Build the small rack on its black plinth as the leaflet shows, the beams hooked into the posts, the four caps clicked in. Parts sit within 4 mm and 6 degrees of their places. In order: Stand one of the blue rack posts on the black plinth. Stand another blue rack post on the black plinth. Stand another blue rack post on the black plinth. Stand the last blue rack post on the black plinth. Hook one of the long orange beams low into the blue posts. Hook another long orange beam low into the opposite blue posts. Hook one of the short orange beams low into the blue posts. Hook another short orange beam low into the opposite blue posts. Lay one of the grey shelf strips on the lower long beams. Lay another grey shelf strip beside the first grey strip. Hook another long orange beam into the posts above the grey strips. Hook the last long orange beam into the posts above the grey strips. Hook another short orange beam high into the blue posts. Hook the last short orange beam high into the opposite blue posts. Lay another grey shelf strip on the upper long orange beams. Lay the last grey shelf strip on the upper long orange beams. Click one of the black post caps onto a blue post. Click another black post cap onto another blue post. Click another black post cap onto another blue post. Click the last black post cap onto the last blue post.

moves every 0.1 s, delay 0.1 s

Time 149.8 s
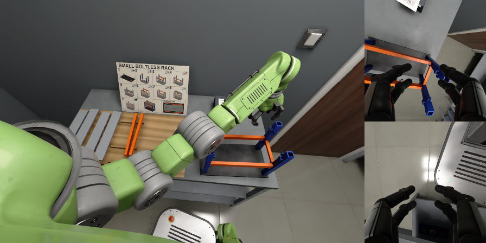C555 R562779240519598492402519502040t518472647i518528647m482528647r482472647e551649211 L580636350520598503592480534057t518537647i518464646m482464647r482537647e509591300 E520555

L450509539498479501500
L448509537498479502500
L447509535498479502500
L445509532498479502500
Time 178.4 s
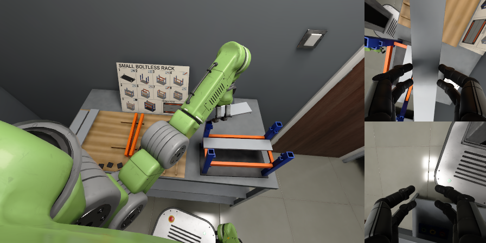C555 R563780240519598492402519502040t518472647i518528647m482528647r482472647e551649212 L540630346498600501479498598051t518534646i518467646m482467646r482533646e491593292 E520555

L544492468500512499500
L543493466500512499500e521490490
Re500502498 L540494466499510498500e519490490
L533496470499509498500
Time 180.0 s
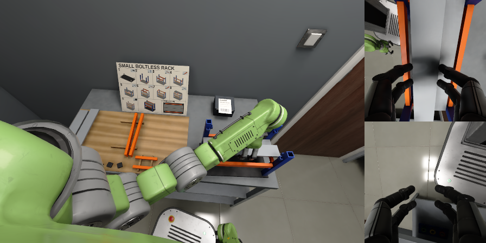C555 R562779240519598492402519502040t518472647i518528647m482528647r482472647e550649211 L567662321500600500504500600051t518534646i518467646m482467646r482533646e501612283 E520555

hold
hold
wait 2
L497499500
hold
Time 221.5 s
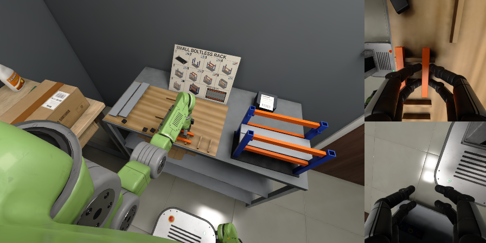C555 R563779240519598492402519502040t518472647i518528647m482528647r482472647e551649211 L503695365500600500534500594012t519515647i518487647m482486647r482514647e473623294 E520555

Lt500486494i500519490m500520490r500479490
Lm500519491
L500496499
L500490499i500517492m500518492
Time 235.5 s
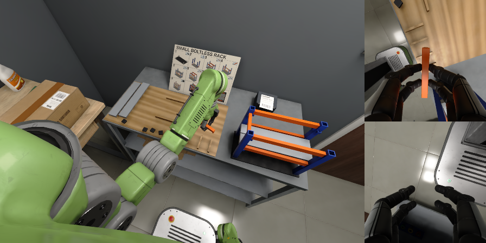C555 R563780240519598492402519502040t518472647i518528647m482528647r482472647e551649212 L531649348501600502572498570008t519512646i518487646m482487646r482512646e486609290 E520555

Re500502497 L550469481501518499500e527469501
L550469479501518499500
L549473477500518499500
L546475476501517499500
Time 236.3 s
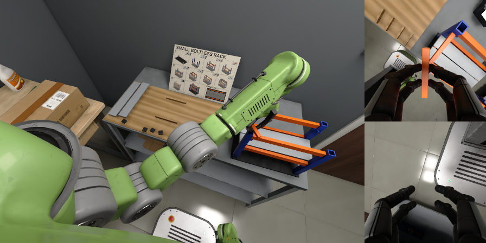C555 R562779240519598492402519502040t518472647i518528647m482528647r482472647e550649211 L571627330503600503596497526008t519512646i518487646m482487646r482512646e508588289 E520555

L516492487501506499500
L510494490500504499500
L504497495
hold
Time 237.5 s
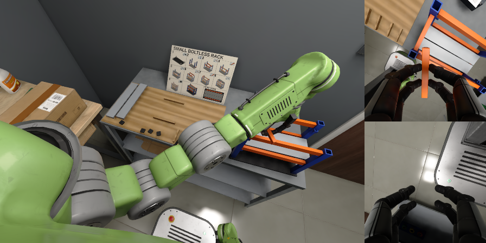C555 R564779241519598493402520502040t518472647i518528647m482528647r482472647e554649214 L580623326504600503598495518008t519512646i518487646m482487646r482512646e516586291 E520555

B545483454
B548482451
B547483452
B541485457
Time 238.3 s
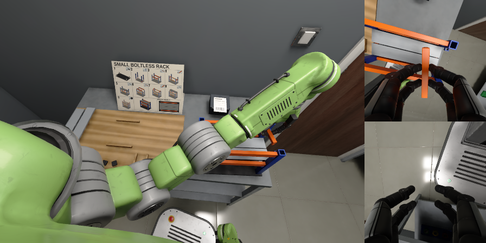C555 R561779239519598492402519502040t518472647i518528647m482528647r482472647e549649209 L578624324503600503598496518008t519512646i518487646m482487646r482512646e510586286 E520555

hold
hold
hold
hold
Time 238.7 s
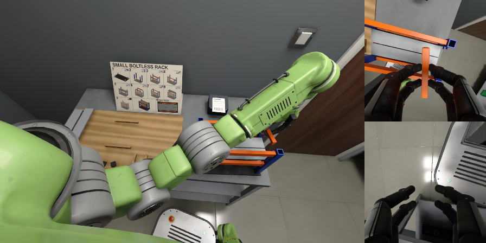C555 R563779240519598492402519502040t518472647i518528647m482528647r482472647e551649212 L579624325504600503598495518008t519512646i518487646m482487646r482512646e513586288 E520555

hold
hold
hold
hold
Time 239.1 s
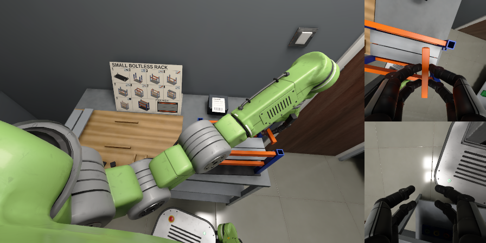C555 R562779240519598492402519502040t518472647i518528647m482528647r482472647e550649211 L578624325504600503598496518008t519512646i518487646m482487646r482512646e512586287 E520555

L506500499500503500500
L516502502499506501500
L526504504499510502500
L532507504499513502500
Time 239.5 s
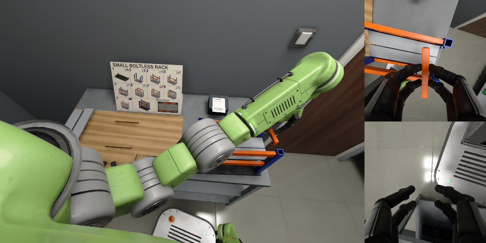C555 R563779240519598492402519502040t518472647i518528647m482528647r482472647e551649211 L584625326502600502599497512008t519512646i518487646m482487646r482512646e519582290 E520555

L528511502499511501500
L519513500500507499500
L508513500500504499500
L500510500
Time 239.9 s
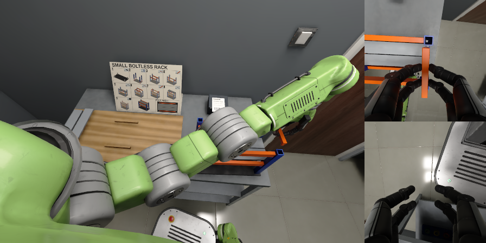C555 R562779240519598492402519502040t518472647i518528647m482528647r482472647e550649211 L594631326500600500600500498008t519512646i518487646m482487646r482512646e525579292 E520555

L498506500
hold
L499500499501500499500
hold
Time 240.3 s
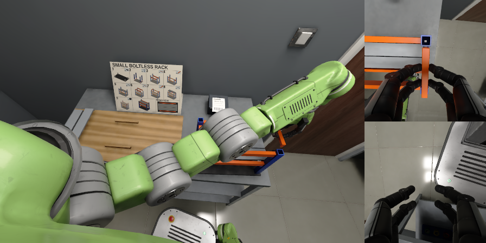C555 R562779240519598492402519502040t518472647i518528647m482528647r482472647e551649211 L595633327500600500600500497008t519512646i518487646m482487646r482512646e526581292 E520555

hold
hold
hold
hold
L497499500
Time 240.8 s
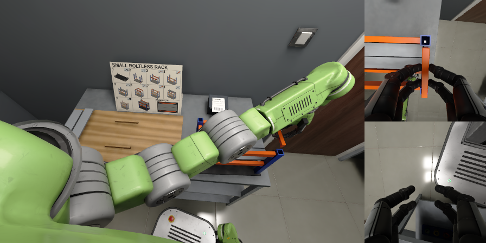C555 R562779240519598492402519502040t518472647i518528647m482528647r482472647e550649211 L594633327501600500600499497008t519512646i518487646m482487646r482512646e526581292 E520555

hold
hold
hold
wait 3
L499502499499500500500
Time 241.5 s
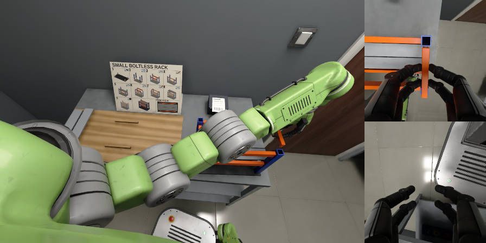C555 R562779240519598492402519502040t518472647i518528647m482528647r482472647e550649211 L594633327501600500600499497008t519512646i518487646m482487646r482512646e525582292 E520555

L499506499499500501500
L499507499
L499508498
L498511499
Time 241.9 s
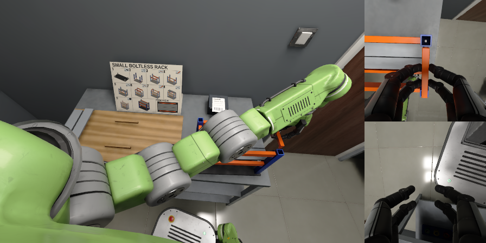C555 R562779240519598492402519502040t518472647i518528647m482528647r482472647e550649211 L594636326500600499600500497008t519512646i518487646m482487646r482512646e526583292 E520555

L498512499
L498512499
L498512499
L498511500
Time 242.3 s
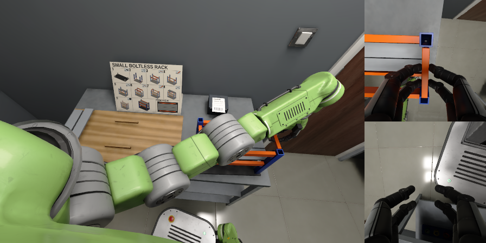C555 R562779240519598492402519502040t518472647i518528647m482528647r482472647e550649211 L594642326500600499600500497008t519512646i518487646m482487646r482512646e526586292 E520555

L499509499
L499507499
L499506499
L498506499m500520490r500482492
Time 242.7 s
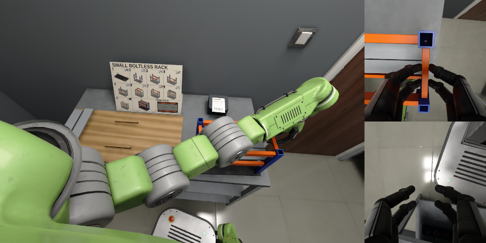C555 R562779240519598492402519502040t518472647i518528647m482528647r482472647e550649211 L594646326500600499600500497008t519512646i518487646m482487646r482512646e526588292 E520555

L498505499
hold
hold
L498501500t500491496i500514494m500515493r500486494
Lt500497499i500505498m500505498r500495498
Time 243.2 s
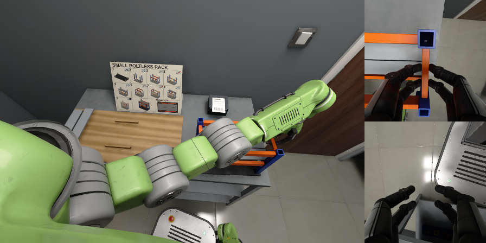C555 R562779240519598492402519502040t518472647i518528647m482528647r482472647e550649211 L594647327500600500600500497010t519513646i518487646m482487646r482513646e526589292 E520555

Lt500501500i500499500m500499500r500501500
Lt500501500i500499500m500499500r500501500
Lt500502500i500498500m500498500r500502500
Lt500502500i500498500m500498500r500502500
Lt500506500i500494500m500494500r500506500
Lt500506500r500506500
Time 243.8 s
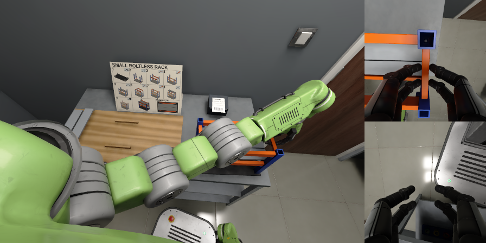C555 R562779240519598492402519502040t518472647i518528647m482528647r482472647e550649211 L594648327500600499600500497015t519515646i518485646m482485646r482515647e525589292 E520555

hold
hold
L499498499
L499492499m500499500
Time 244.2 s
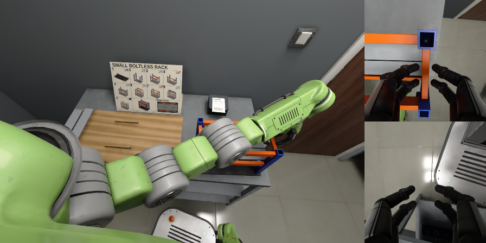C555 R562779240519598492402519502040t518472647i518528647m482528647r482472647e550649211 L594648327500600500600500497025t519521646i518480646m482480646r482521647e526589292 E520555

L499484499
L498474500
L496467501t500503500i500496500m500497500r500503500
L490469510500496500500t500509500i500491500m500491500r500509500
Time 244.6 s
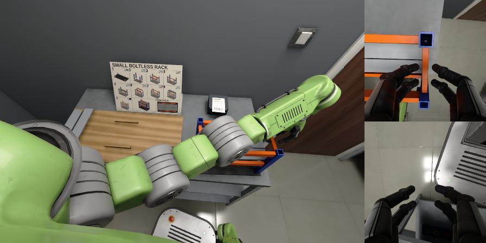C555 R562779240519598492402519502040t518472647i518528647m482528647r482472647e550649211 L594639327500600500600500497025t519521646i518480646m482479646r482521647e525584292 E520555

L481479522500491500500t500514500i500486500m500486500r500514500
L472493534500486500500t500513500i500486500m500486500r500514500
L464504542500482501500m500491500
L459508544499481501500i500495500
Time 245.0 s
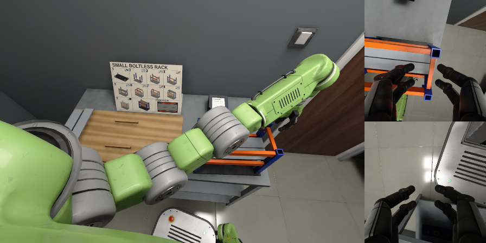C555 R562779240519598492402519502040t518472647i518528647m482528647r482472647e550649211 L585633338500600500599500513053t519535646i518466646m482466646r482534647e520584299 E520555

L457507544500481500500
L455508541500480500500
L454508538500480500500
L452509536500480501500
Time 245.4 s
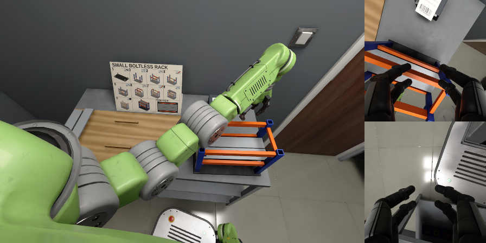C555 R562779240519598492402519502040t518472647i518528647m482528647r482472647e550649211 L567637357500600499591500542057t519537646i518463646m482464646r482537647e509589307 E520555

L450508535501480501500
L448509533501480501500
L447508531500479500500
L446508528500479500500
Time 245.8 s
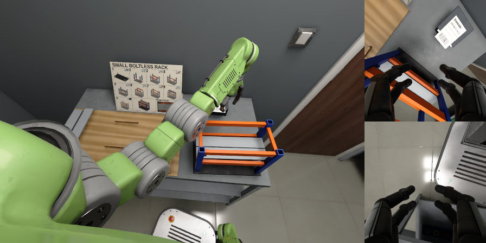C555 R562779240519598492402519502040t518472647i518528647m482528647r482472647e551649211 L545641372500600500574500568057t519537646i518463646m482464646r482537647e498594313 E520555

L445509525500479501500
L444509522500480501500
L443508520500480501500
L443508517500479501500
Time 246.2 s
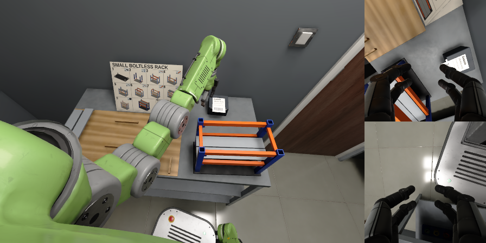C555 R563779240519598492402519502040t518472647i518528647m482528647r482472647e551649211 L521645383500600499549501587057t519537646i518463646m482464646r482537647e486599317 E520555

L445509514500480500500
L450507511501482500500
L456506507501485501500
L463505504500487501500
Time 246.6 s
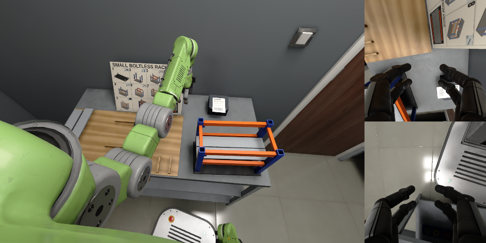C555 R563779240519598492402519502040t518472647i518528647m482528647r482472647e551649211 L499648390501600500522500598057t519537646i518463646m482464646r482537647e475603317 E520555

L471504503500489501500
L479503502500492501500
L486501501500495500500
L492500500
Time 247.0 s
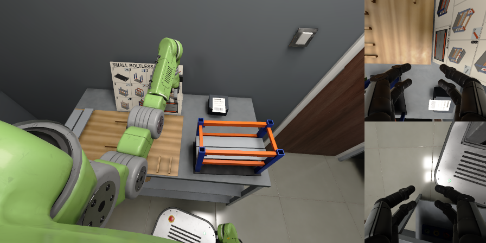C555 R563779240519598492402519502040t518472647i518528647m482528647r482472647e551649211 L487650391500600500507500600057t519537646i518463646m482464646r482537647e471605318 E520555

hold
hold
hold
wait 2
L502499498
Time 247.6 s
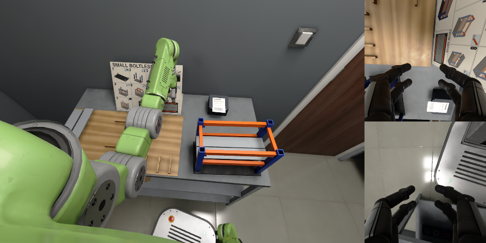C555 R563779240519598492402519502040t518472647i518528647m482528647r482472647e551649211 L486651391500600500506500600057t519537646i518463646m482464646r482537647e470605318 E520555

hold
hold
hold
B499503500
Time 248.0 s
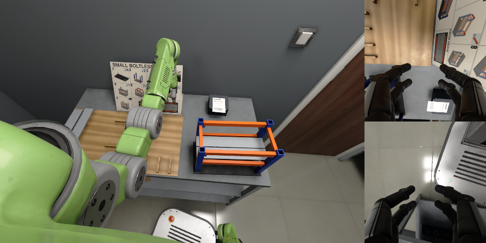C555 R563779240519598492402519502040t518472647i518528647m482528647r482472647e551649211 L486651391500600500506500600057t519537646i518463646m482464646r482537647e471605318 E520555

B497512500
B494526500
B491539500
B489547500
